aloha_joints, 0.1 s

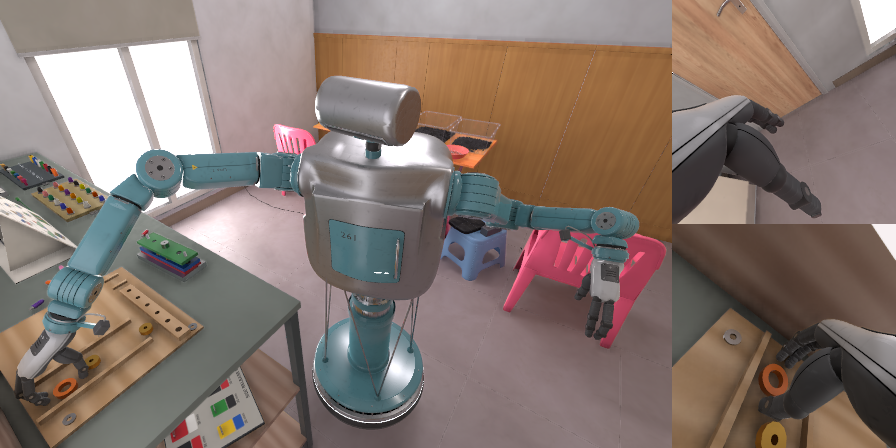R joints -55 134 25 65 99 -26 47, 650 -515 25, 0 -1 -100, 90 -43 0, 53, tips 15 13 125, 24 80 125, 7 81 125. L joints -42 18 88 124 90 -88 -37, 145 540 49, 0 0 -100, -100 0 0, 96, tips 15 12 123, 21 -106 124, 4 -106 125. Torso joints 217. Base. Camera 837 151 676, -79 -27 -56, -31 95 -1
[-0.736, 0.323, 1.539, 2.166, 1.566, -1.528, -0.653, 1.00, 0.015, 0.012, 0.123, 0.021, -0.106, 0.124, 0.004, -0.106, 0.125, -0.964, 2.341, 0.430, 1.131, 1.722, -0.454, 0.827, 0.55, 0.015, 0.013, 0.125, 0.024, 0.080, 0.125, 0.007, 0.081, 0.125, 0.217, 0.000, 0.000, 0.000]

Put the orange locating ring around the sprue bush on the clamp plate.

[-0.736, 0.323, 1.539, 2.166, 1.566, -1.528, -0.653, 1.00, 0.015, 0.012, 0.123, 0.021, -0.106, 0.124, 0.004, -0.106, 0.125, -0.970, 2.343, 0.429, 1.130, 1.719, -0.448, 0.832, 0.55, 0.015, 0.012, 0.125, 0.024, 0.081, 0.125, 0.006, 0.081, 0.125, 0.217, 0.000, 0.000, 0.000]
